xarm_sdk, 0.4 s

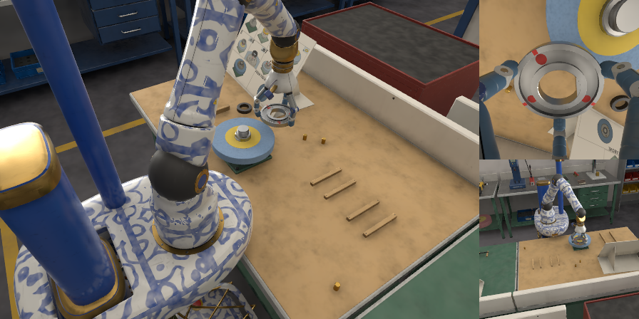R 472 218 143, 1 -1 -100, -3 100 -1, 100, tips 0 -61 147, 52 31 146, -46 27 147. Base. Camera -72 -432 759, 38 61 -70, 85 -53 0
arm.set_servo_cartesian([471.6, 218.1, 143.4, -179.6, 0.4, -178.4])
arm.set_gripper_position(600)
arm.move_thumb(0.0, -60.7, 146.5)
arm.move_index(51.9, 30.8, 146.4)
arm.move_middle(-46.0, 27.3, 146.5)
base.move(0.0, 0.0, 0.0)

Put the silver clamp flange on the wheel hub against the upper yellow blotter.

arm.set_servo_cartesian([424.1, 228.2, 152.7, -179.7, 0.1, -145.4])
arm.set_gripper_position(510)
arm.move_thumb(0.0, -30.1, 142.8)
arm.move_index(13.0, 8.6, 138.4)
arm.move_middle(-8.0, 6.1, 135.5)
base.move(0.1, 0.0, 0.0)
